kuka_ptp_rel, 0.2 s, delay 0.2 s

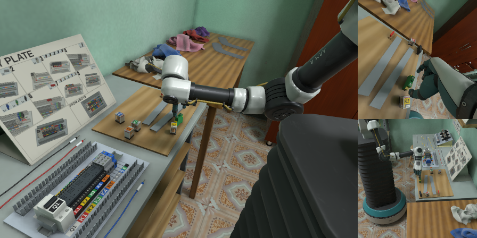R joints 1 28 91 -6 -106 110, 317 -503 862, 0 0 -100, -42 -91 0, 35, tips 16 12 124, 15 82 125, 6 43 74, -10 40 66, -22 39 59. Torso joints 441. Base. Camera 322 219 1322, -1 -82 -57, -99 -7 11

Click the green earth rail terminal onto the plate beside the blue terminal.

PTP_REL {A1 0.44, A2 -1.12, A3 -2.19, A4 -1.40, A5 1.57, A6 0.56}
GRIP(32.2)
SET_thumb({thumb_x -0.9, thumb_y -0.1, thumb_z 0.0})
SET_index({index_x 0.0, index_y -0.2, index_z 0.0})
SET_ring({ring_x 0.0, ring_y 1.0, ring_z 0.4})
SET_little({little_x 0.8, little_y 0.0, little_z -0.1})
